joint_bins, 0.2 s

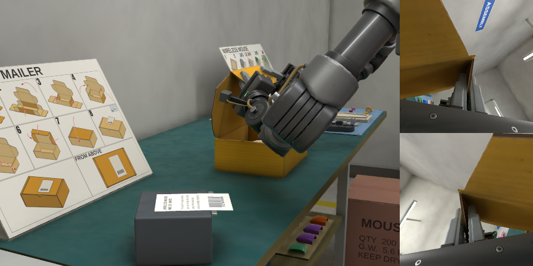R joints 38 48 -93 104 50 22 -65, 505 -152 248, 56 73 39, 59 -2 -81, 8. L joints 36 32 -85 102 37 15 -75, 511 12 249, 52 -76 39, -59 2 81, 3. Torso joints 902. Base. Camera 87 1289 379, 39 -90 -20, -92 -39 -1

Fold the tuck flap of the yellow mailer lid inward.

150 149 129 169 86 59 184 112 147 140 130 168 98 46 188 99 127 128 128 128
